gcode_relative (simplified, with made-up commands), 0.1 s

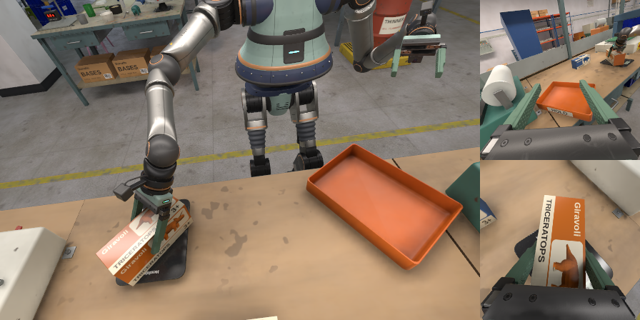R 651 -501 872, 43 -43 -79, -70 -71 1, 75. L 419 229 1062, 82 -55 -16, -57 -81 -13, 80. Camera 910 -249 1377, -67 1 -74, 12 99 -10

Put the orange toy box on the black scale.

T1 G91 G1 X0.0 Y0.0 Z0.0 A0.0 B0.0 C0.0 S78.1
